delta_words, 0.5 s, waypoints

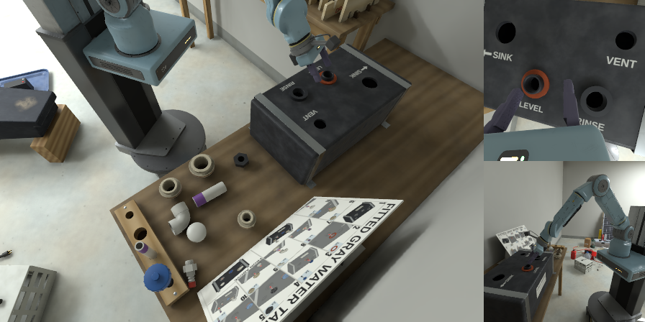R 216 512 589, 55 77 -33, -51 -1 -86, 69. Camera 729, 0 86 51, 100 1 0

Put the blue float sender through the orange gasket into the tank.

R left 134 up 6 near 153 tipaway 1 cw 12 tipleft 1
